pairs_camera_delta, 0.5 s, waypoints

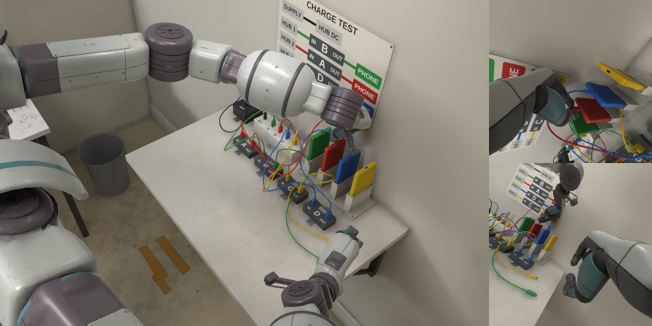R 238 220 1070, 35 23 91, 51 -86 2, 10, tips 24 36 133, 26 80 135, 9 54 92. L 268 -82 1282, -30 29 91, -85 34 -39, 0, tips 26 -45 153, 25 -72 155, 9 -55 84. Base. Camera 1882, 0 -69 -73

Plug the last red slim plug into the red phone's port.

R: position x=+1 y=+0 z=+0 grip=+1 thumb thumb_x=+0 thumb_y=+0 thumb_z=+0 index index_x=+0 index_y=+0 index_z=+0 middle middle_x=+0 middle_y=+0 middle_z=+0 | L: position x=-1 y=+2 z=+3 rotation rx=+0.1 ry=-0.9 rz=-0.4 thumb thumb_x=+2 thumb_y=-15 thumb_z=-5 index index_x=+2 index_y=+16 index_z=-6 middle middle_x=+0 middle_y=+0 middle_z=+0 | base forward=+0 left=+0 turn_left=+0.0
